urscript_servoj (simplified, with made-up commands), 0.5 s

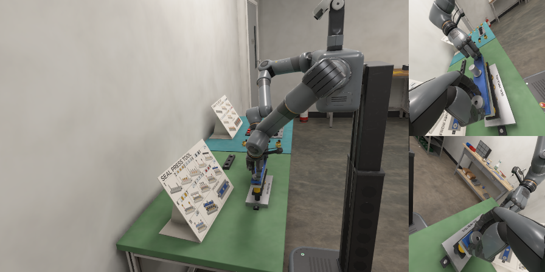R joints 77 44 -105 117 85 -25 -25, 364 46 147, -1 -1 -100, -30 95 0, 27, tips 18 27 123, 26 69 124, 6 71 124, -13 40 64. L joints 52 95 -92 129 107 -20 -55, 374 260 147, 0 0 -100, -29 96 0, 27, tips 16 -26 123, 26 -69 124, 6 -70 124, -13 -40 63. Torso joints 874. Base. Camera 262 1330 721, 28 -90 -33, -96 -27 -10
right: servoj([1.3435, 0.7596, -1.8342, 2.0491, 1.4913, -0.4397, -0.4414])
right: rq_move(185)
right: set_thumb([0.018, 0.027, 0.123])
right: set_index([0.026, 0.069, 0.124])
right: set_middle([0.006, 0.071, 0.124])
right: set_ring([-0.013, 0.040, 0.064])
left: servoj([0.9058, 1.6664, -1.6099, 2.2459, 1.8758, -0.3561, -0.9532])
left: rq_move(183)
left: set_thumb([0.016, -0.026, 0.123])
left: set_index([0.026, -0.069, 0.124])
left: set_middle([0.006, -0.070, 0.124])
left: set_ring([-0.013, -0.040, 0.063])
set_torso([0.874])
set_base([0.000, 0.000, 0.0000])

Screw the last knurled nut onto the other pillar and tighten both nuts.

right: servoj([1.3457, 0.7603, -1.8312, 2.0487, 1.4936, -0.4395, -0.4433])
right: rq_move(224)
right: set_thumb([0.019, 0.053, 0.114])
right: set_index([0.025, 0.053, 0.120])
right: set_middle([0.006, 0.058, 0.120])
right: set_ring([-0.013, 0.040, 0.059])
left: servoj([0.9162, 1.5567, -1.4993, 2.0966, 2.1200, -0.7150, -1.4536])
left: rq_move(229)
left: set_thumb([0.019, -0.053, 0.114])
left: set_index([0.025, -0.057, 0.121])
left: set_middle([0.006, -0.054, 0.118])
left: set_ring([-0.013, -0.041, 0.058])
set_base([0.000, 0.000, 0.0002])
